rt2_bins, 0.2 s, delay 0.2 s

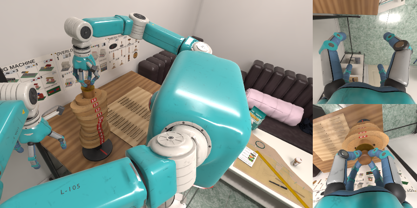R 457 -23 491, 0 1 -100, 98 21 0, 23, tips 0 -18 122, 19 0 122, 0 19 122, -18 0 122. L 434 265 417, 2 0 -100, -88 -48 -2, 107, tips 0 60 123, 60 0 123, 0 -60 123, -61 0 123. Base. Camera 58 477 917, 13 -75 -65, -95 -28 13

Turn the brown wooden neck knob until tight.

0 128 128 128 127 129 46 238 128 128 128 128 128 128 128 128 128 128 128 128 128 128 128 128 128 128 39 128 128 128 128 128 128 128 128 128 128 128 128 128 128 128
